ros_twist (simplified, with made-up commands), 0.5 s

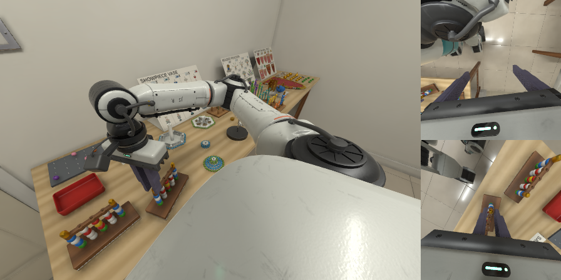R 372 -192 125, 0 0 -100, 97 24 0, 20. L 195 285 290, 0 0 -100, 0 100 0, 128. Base. Head -60 39. Camera 113 -74 490, 39 -67 -63, -87 -50 0

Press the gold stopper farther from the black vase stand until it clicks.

right_twist: {linear: {x: 0.001, y: -0.002, z: 0.012}, angular: {x: 0.00, y: 0.00, z: 0.00}}
right_gripper: {position: 0.000}
left_twist: {linear: {x: 0.000, y: 0.000, z: 0.000}, angular: {x: 0.00, y: 0.00, z: 0.00}}
left_gripper: {position: 0.128}
cmd_vel: {linear: {x: 0.000, y: 0.000}, angular: {z: 0.000}}
head: {pan: 0.00, tilt: 0.00}
